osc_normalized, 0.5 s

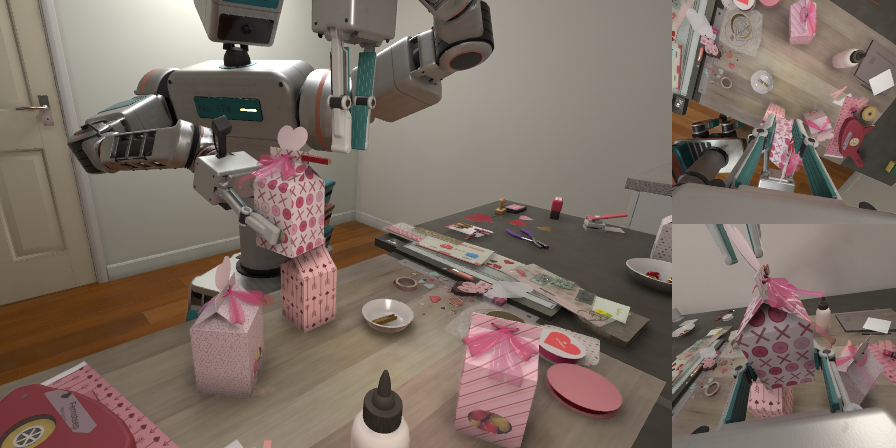R 560 400 943, 24 91 -34, 97 -26 0, 71. L 556 492 1078, 0 0 -100, 97 -24 0, 30. Camera 1026 664 1133, -87 -35 -33, -38 92 3

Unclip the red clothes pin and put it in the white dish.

[0.000, 0.000, 0.000, 0.000, 0.000, 0.000, 0.05, 0.070, -0.061, 0.001, 0.000, 0.000, 0.000, 0.59]
